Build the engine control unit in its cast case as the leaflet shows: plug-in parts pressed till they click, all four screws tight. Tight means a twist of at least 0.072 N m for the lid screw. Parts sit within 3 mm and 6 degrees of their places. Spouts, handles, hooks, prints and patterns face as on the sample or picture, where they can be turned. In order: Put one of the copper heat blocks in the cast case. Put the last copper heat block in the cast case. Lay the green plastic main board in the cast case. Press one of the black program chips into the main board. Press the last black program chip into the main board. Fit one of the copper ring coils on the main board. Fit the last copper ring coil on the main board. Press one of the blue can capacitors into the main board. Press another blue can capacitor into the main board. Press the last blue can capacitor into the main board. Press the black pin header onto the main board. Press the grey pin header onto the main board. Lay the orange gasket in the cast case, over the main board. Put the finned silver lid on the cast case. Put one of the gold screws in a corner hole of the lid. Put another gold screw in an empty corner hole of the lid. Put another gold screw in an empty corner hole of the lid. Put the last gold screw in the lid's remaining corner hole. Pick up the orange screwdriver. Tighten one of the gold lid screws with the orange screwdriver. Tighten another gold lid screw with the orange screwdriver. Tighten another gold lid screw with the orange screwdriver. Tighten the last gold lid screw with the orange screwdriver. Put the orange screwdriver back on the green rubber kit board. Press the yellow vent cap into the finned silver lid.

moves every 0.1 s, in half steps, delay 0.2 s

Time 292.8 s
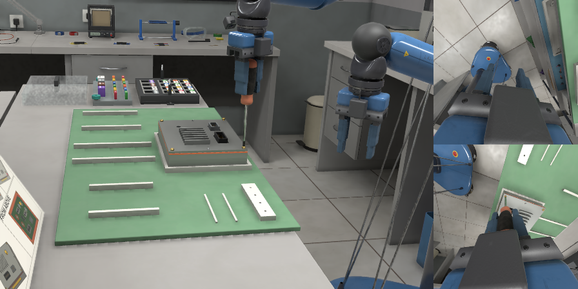C520 R519573541500600501442500419030e576513597 L576596515500600500412500548050e649552543

R500508500498546499500
R500510500500592500500
R500510500500612500500
R500510500498618499500
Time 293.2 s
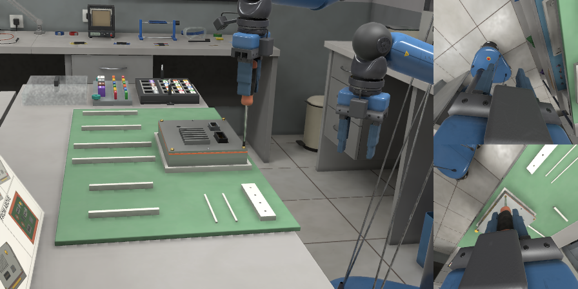C520 R519573541500600500437500422030e576513597 L576596515500600500412500548050e649552544

R500510500498618499500
R498510499500618500500
R498510499500618500500
R499510502498618499500
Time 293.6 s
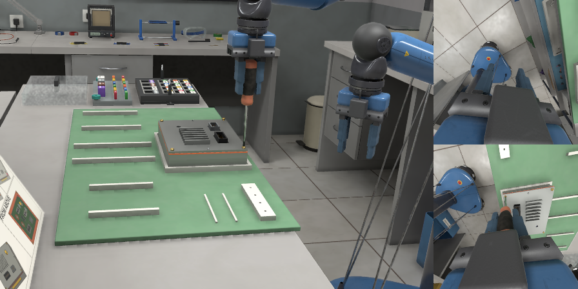C520 R519573541500600501400500508030e576512597 L576596515500600500412500548050e649552543

R499510502498618499500
R499510502500618500500
R499510502500618500500
R499510502500618500500
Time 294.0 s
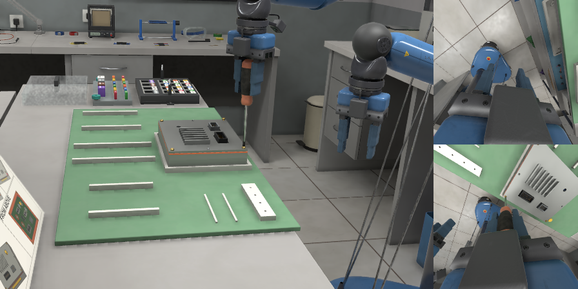C520 R519573541500600500442500582030e575512597 L576596515500600500412500548050e649552543

R501510502500620500500
R501510502500620500500
R502510501500618500500
R502510501500618500500
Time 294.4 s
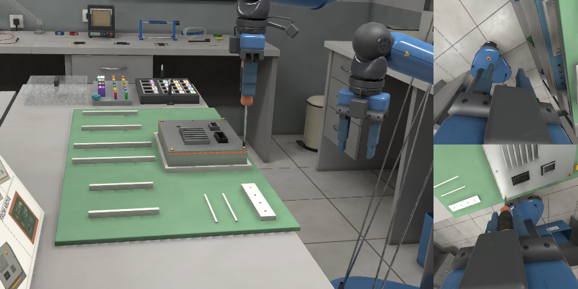C520 R519573541500600500527500596030e576513597 L576596515500600500412500548050e649552543

R502510501500618500500
R502510501500618500500
R502510501500618500500
R502510501500618500500
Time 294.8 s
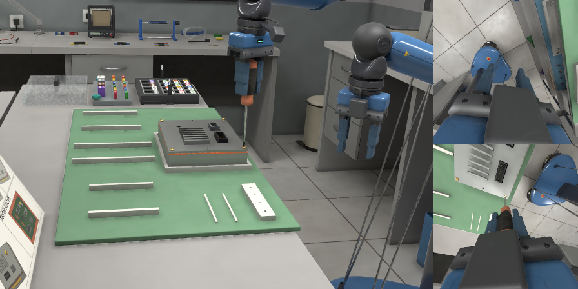C520 R519573541500600500586500551030e576513597 L576596515500600500412500548050e649552543

R500510500500618500500
R500510500498610499500
R499510502498570499500
hold
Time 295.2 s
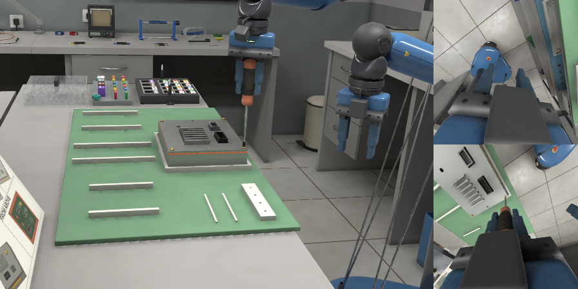C520 R519573541500600501594501467030e576513597 L576596515500600500412500548050e649552543

R500510500500506500500
hold
hold
R500502500500498500500
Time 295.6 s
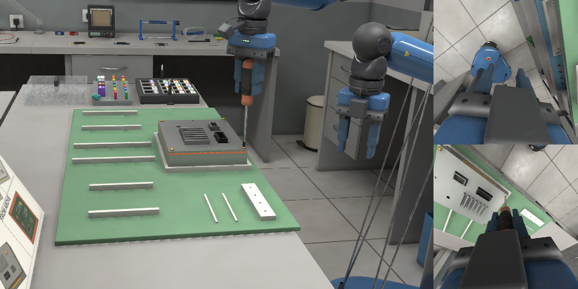C520 R519573541500600500586500449030e576513597 L576596515500600500412500548050e649552543

R500496500500486500500
R500494500501448498500
R499494502501408498500
R501494502498390499500
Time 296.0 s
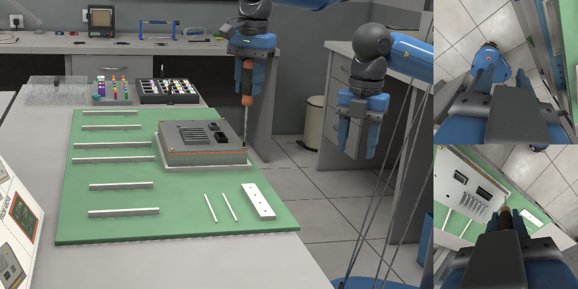C520 R519573541500600501594500465030e576513597 L576596514500600500412500548050e649552543

R502496501498386499500
R500498500500386500500
R500500500500386500500
R500500500500384500500
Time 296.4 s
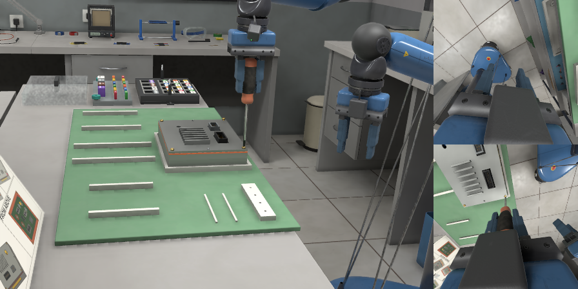C520 R519572541500600500593500538030e576513597 L576596514500600500412500548050e649552543

R500500500500386500500
R500498500500386500500
R500498500500384500500
R500498500500384500500
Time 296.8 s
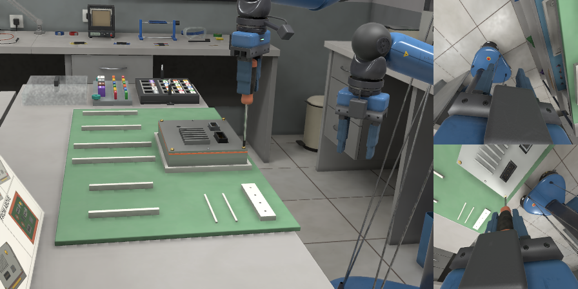C520 R519572541500600500531500595030e576513597 L576596514500600500412500548050e649552543

R500498500500386500500
R500500500500386500500
R500500500500386500500
R501498498500386500500
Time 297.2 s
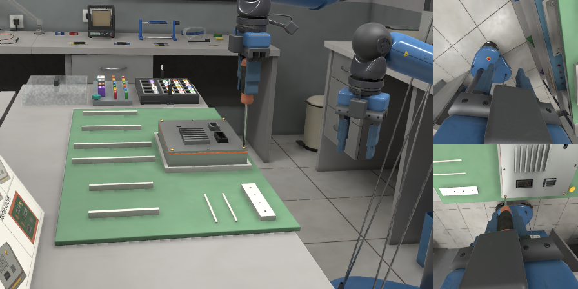C520 R519572541500600500446500584030e576513597 L576596514500600500412500548050e649552543

R501498498500386500500
R502500501500384500500
R502502501500384500500
R502504501500386500500
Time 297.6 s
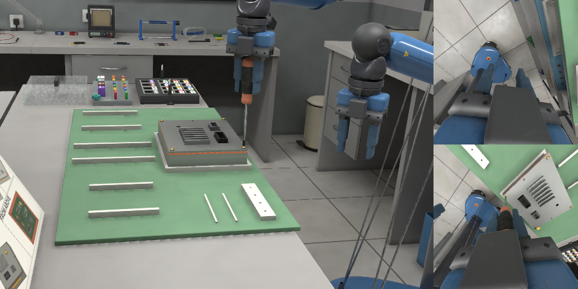C520 R519572541500600500401500513030e576513597 L576596514500600500412500548050e649552543

R502506501500386500500
R502508501500384500500
R502508501498392499500
R502512501498434499500
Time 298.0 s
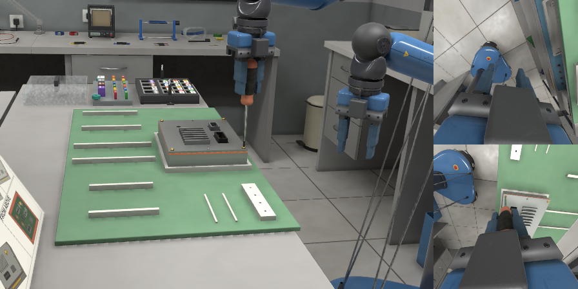C520 R519573541500600501426500433030e576513597 L576596515500600500412500548050e649552543

R500510500501486498500
R500510500501542498500
R500512500500586500500
R500512500498606499500
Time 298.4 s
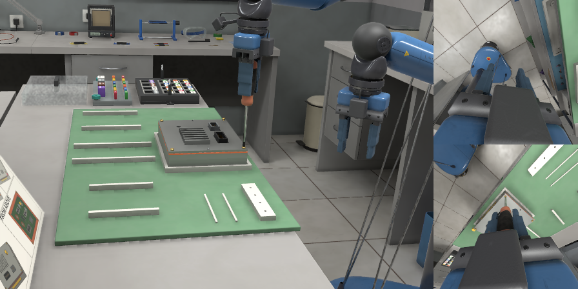C520 R519573541500600500453500412030e576512597 L576596515500600500412500548050e649552544

R500512500498610499500
R500512500498610499500
R500512500498610499500
R500512500498610499500
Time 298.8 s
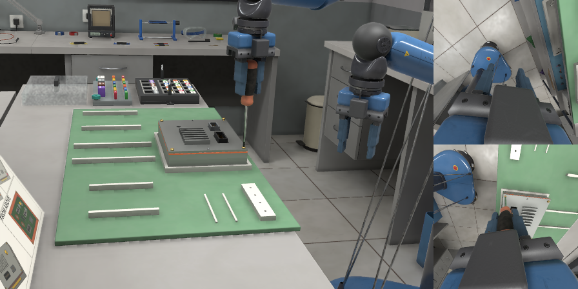C520 R519573541500600500402500480030e576513597 L576596515500600500412500548050e649552544

R500512500500610500500
R500512500498610499500
R499512502498612499500
R499512502498612499500
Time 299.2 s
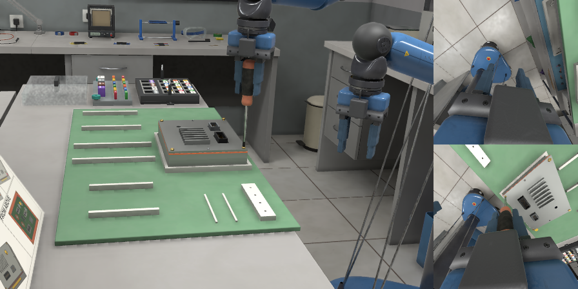C520 R519573541499600501413499549030e576513597 L576596515500600500412500548050e649552543

R500512500498610499500
R500512500498610499500
R500512500500612500500
R500512500500612500500
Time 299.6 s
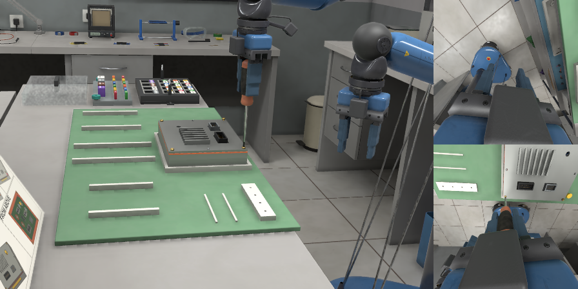C520 R519573541500600500476500597030e576513597 L576596515500600500412500548050e649552543

R499512502498612499500
R499512502498612499500
R499512502498614499500
R500512500500614500500
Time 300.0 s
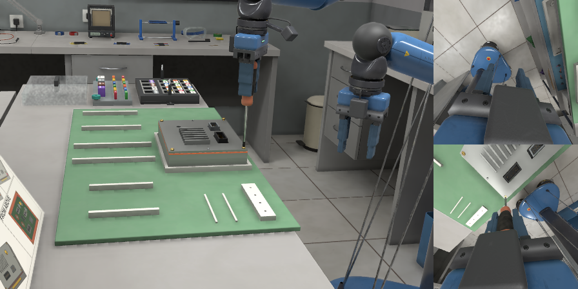C520 R519573541500600500554500584030e576513597 L576596515500600500412500548050e649552543

R500512500500606500500
R502512501500570500500
hold
R499512502498512499500
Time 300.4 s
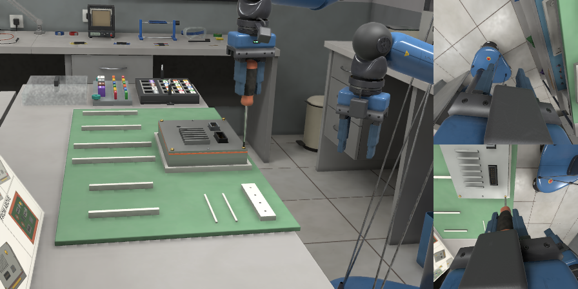C520 R519573541500600501596500526030e576513597 L576596515500600500412500548050e649552543

R499512502
hold
hold
R500510500501502498500
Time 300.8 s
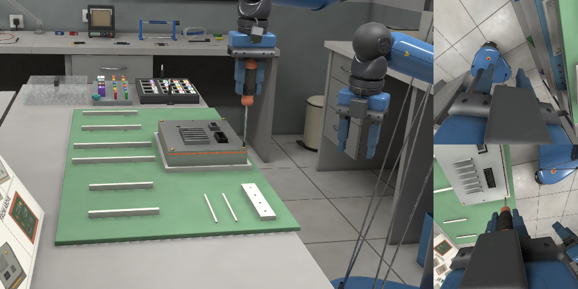C520 R519573541500600500598500522030e576513597 L576596515500600500412500548050e649552543

R502506501501496498500
R502502501500494500500
R502494501500496500500
R502482501
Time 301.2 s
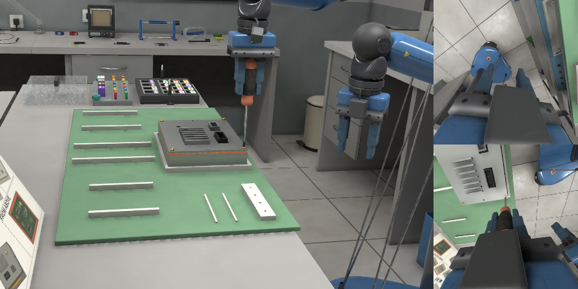C520 R519573541500600500597500525030e576514597 L576596514500600500412500548050e649552543

R502472501
R502480501
R500492500
hold
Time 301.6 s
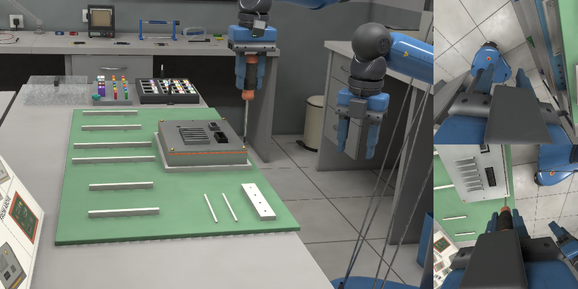C520 R519569541500600500597500525030e576514597 L576596514500600500412500548050e649552543

hold
hold
B498500500
B496499500
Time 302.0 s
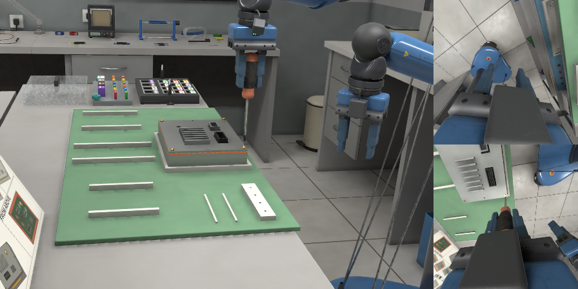C520 R519569541500600500597500525030e576514597 L576596514500600500412500548050e649552543

R501498502500498500500 B496499500
R503496503
hold
hold
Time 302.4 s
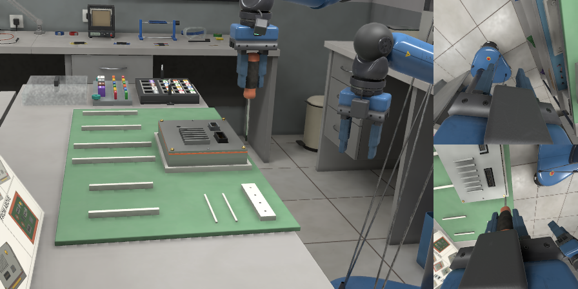C520 R521569542500600500597500526030e577514598 L577596515500600500412500548050e650552544

hold
R496500507500480500500
R496498515500458500500
R495498526500434500500
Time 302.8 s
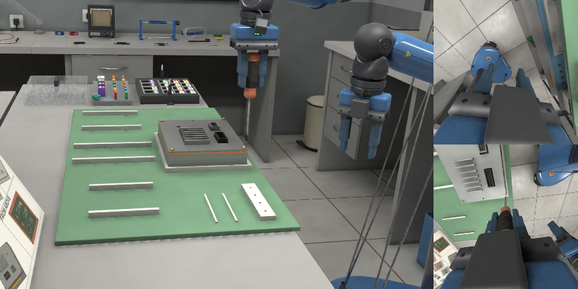C520 R520569542500600500595500532030e577514598 L577597515500600500412500548050e650552544

R493498533500414500500
R490498539500404500500
R488498538500400500500
R488500538500396500500
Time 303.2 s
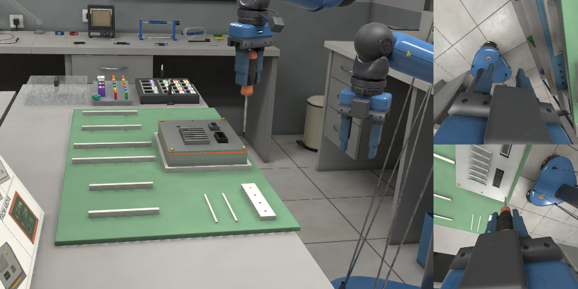C520 R518569549500600500560500580030e577518603 L577596515500600500412500548050e650552544

R488500538500396500500
R490498537502396501500
R490498539502396501500
R490498539500396500500
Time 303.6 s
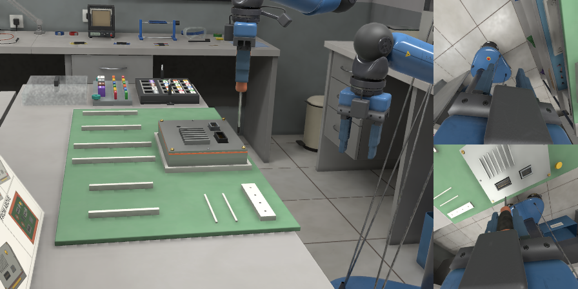C520 R516569557500600500485500599030e577522607 L577596515500600500412500548050e650552544

R490498539500396500500
R490500539502396501500
R488500536502396501500
R488498536500396500500
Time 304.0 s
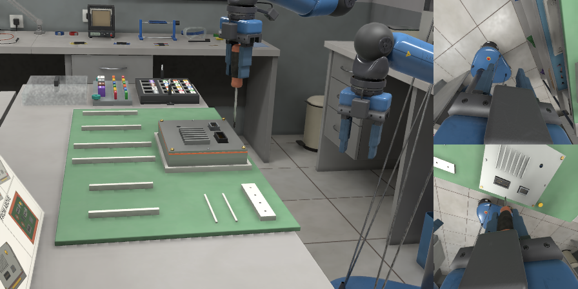C520 R513569566500600500419500559030e577525612 L577596515500600500412500548050e650552544

R490498539500396500500
R490498539500396500500
R488498538502396501500
R488498538502396501500
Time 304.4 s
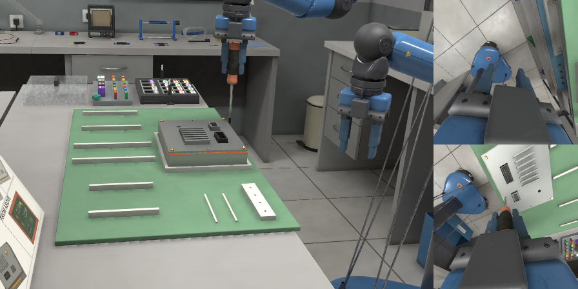C520 R510569575500600500403500475030e577527616 L577596515500600500412500548050e650552544

R490498537500396500500
R490498539500396500500
R490498539500398500500
R490498537500400500500
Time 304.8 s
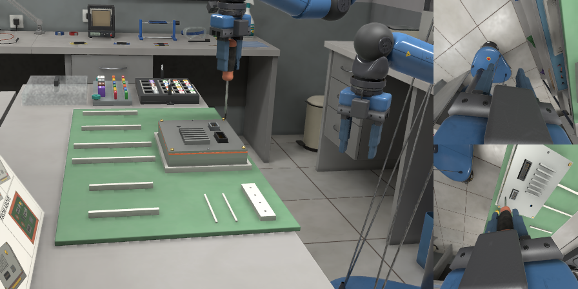C520 R508568583500600500442500419030e576528620 L577596515500600500412500548050e650552544

R489500534500406500500
R491498527500424500500
R495498519500446500500
R500500508500472500500
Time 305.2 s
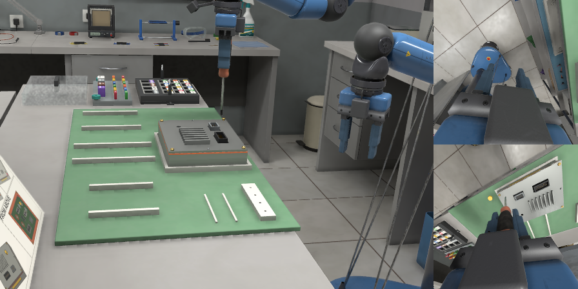C520 R506568590500600500506500400030e575529624 L577596515500600500412500548050e650552544

R501500502
R500498500
hold
hold
hold
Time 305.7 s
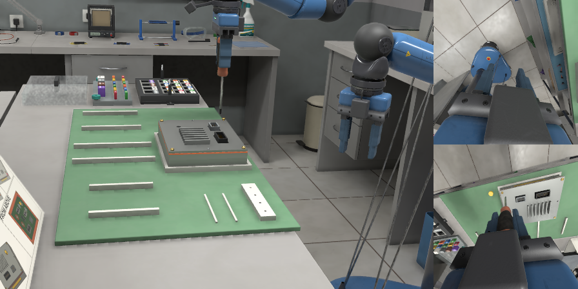C520 R505568591500600500518500402030e575529624 L577596515500600500412500548050e650552544

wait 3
R502498501
hold
R502498501500498500500
hold
hold
R507504506
R511508511
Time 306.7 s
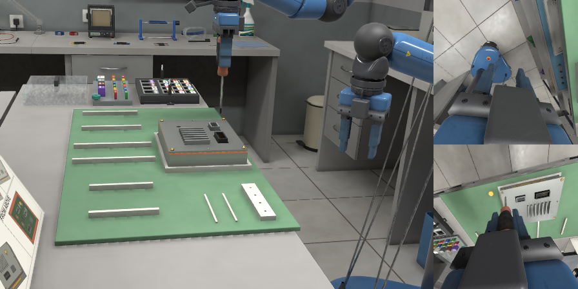C520 R505568591500600500519500402030e575529624 L577596515500600500412500548050e650552544

R513510514
R511508513
hold
R501502502
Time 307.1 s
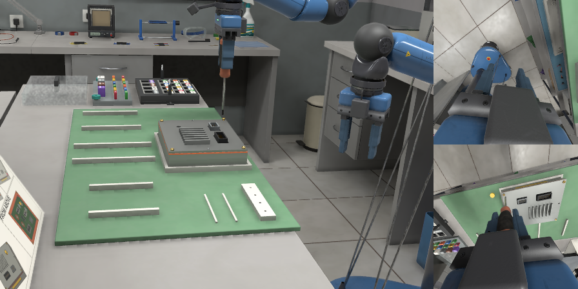C520 R508570594500600500519500402030e578532626 L577596515500600500412500548050e650552544

R500504500
R500510500
R500512500
R500510500499508502500
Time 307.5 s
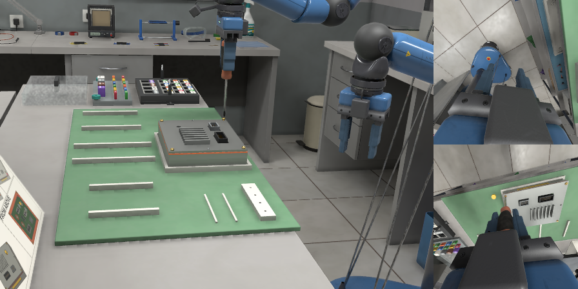C520 R508572594500600500519500402030e578532627 L577596515500600500412500548050e650552544

R502506499500548500500
R502506499500588500500
R500506500500604500500
R500506500501608498500
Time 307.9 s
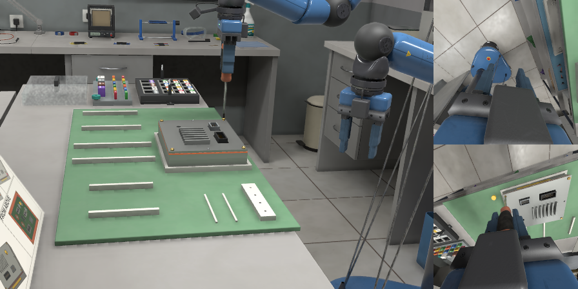C520 R508573594499600500494500400030e579533627 L577596515500600500412500548050e650552544

R500506500501610498500
R500506500500610500500
R500506500498610499500
R500506500498610499500
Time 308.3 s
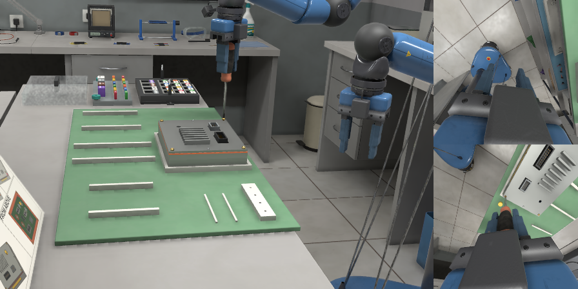C520 R508573594500600500423500436030e579532626 L577596515500600500412500548050e650552544

R500506500500610500500
R500506500500610500500
R500506500498610499500
R500506500498610499500
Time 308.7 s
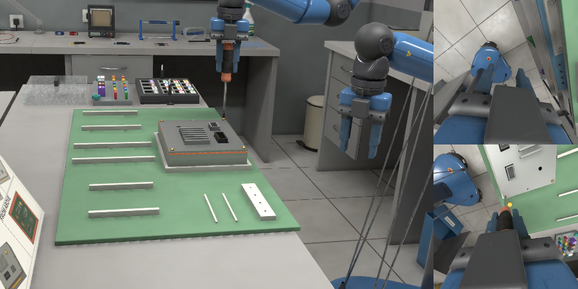C520 R508573594499600500401499513030e579532626 L577596515500600500412500548050e650552544

R500506500498610499500
R500506500498610499500
R500506500498610499500
R500506500500610500500
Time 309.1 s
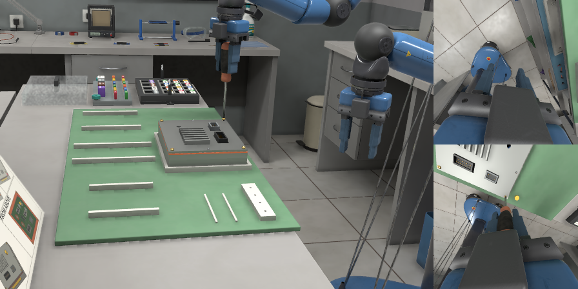C520 R508573594499600500451499587030e579532626 L577596515500600500412500548050e650552544

R500506500500610500500
R499506502498610499500
R499506502498610499500
R500506500500610500500
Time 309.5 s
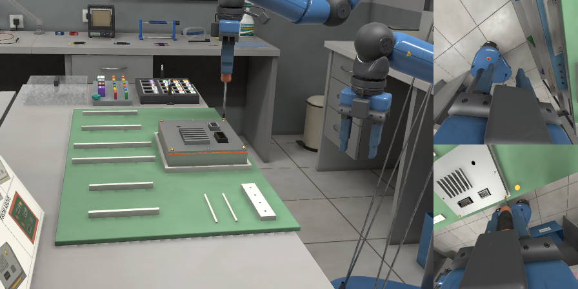C520 R508573594500600501521500598030e578532627 L577596515500600500412500548050e650552544

R500506500500610500500
R500506500500610500500
R502506501500612500500
R502506501500612500500
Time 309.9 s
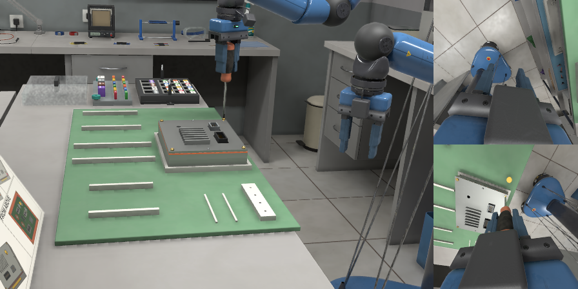C520 R508573594500600500586500551030e578532627 L577596515500600500412500548050e650552544

R502506501500610500500
R502506501500608500500
R502508501500610500500
R500508500500602500500
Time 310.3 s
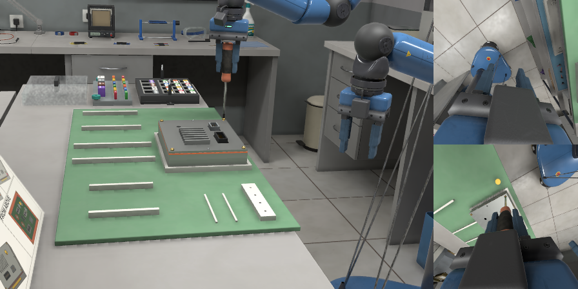C520 R508573594500600500596500470030e579533627 L577596515500600500412500548050e650552544

R500508500500564500500
hold
hold
hold
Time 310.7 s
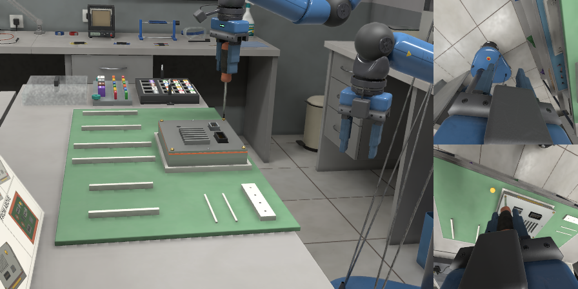C520 R508573594499600500563501422030e579533627 L577596515500600500412500548050e650552544

R500500500500498500500
R500494500500488500500
R500492500500448500500
R500492500500406500500
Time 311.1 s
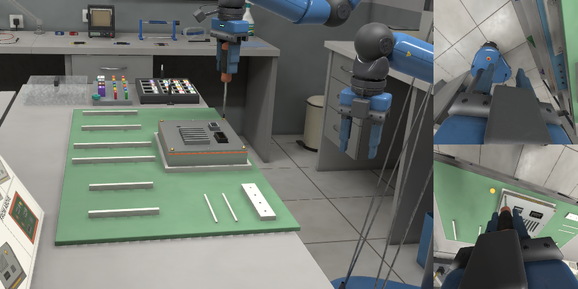C520 R508572594499600500566501425030e579533627 L577596515500600500412500548050e650552544

R502496501501388498500
R502498501500386500500
R500498500500386500500
R500498500500386500500
